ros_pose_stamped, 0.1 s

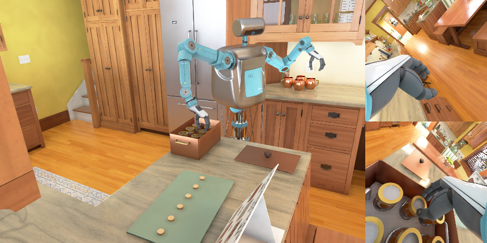R 209 -600 131, 1 -1 -100, 99 11 1, 33, tips 15 23 124, 24 71 125, 6 71 125. L 325 474 323, 0 0 -100, -99 -15 0, 44, tips 15 -18 124, 24 -76 125, 6 -76 126. Base. Camera 1279 -1594 735, -73 58 -36, 64 77 -5
right_pose: {position: {x: 0.2092, y: -0.5995, z: 0.1314}, orientation: {x: 0.668, y: 0.744, z: -0.001, w: 0.007}}
right_gripper: {position: 0.0332}
right_thumb: {thumb_x: 0.0150, thumb_y: 0.0228, thumb_z: 0.1240}
right_index: {index_x: 0.0239, index_y: 0.0711, index_z: 0.1254}
right_middle: {middle_x: 0.0061, middle_y: 0.0709, middle_z: 0.1247}
left_pose: {position: {x: 0.3252, y: 0.4742, z: 0.3228}, orientation: {x: -0.757, y: 0.653, z: 0.000, w: 0.000}}
left_gripper: {position: 0.0436}
left_thumb: {thumb_x: 0.0152, thumb_y: -0.0176, thumb_z: 0.1242}
left_index: {index_x: 0.0243, index_y: -0.0763, index_z: 0.1255}
left_middle: {middle_x: 0.0060, middle_y: -0.0761, middle_z: 0.1255}
base: {forward: 0.0000, left: 0.0000, turn_left: 0.000}

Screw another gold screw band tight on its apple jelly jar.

right_pose: {position: {x: 0.2090, y: -0.5980, z: 0.1304}, orientation: {x: 0.484, y: 0.875, z: 0.000, w: 0.003}}
right_gripper: {position: 0.0335}
right_thumb: {thumb_x: 0.0154, thumb_y: 0.0221, thumb_z: 0.1238}
right_index: {index_x: 0.0238, index_y: 0.0702, index_z: 0.1251}
left_pose: {position: {x: 0.3260, y: 0.4740, z: 0.3225}, orientation: {x: -0.757, y: 0.653, z: 0.000, w: 0.000}}
left_gripper: {position: 0.0438}
left_thumb: {thumb_x: 0.0153, thumb_y: -0.0173, thumb_z: 0.1242}
left_index: {index_x: 0.0242, index_y: -0.0764, index_z: 0.1254}
base: {forward: -0.0001, left: -0.0001, turn_left: 0.000}
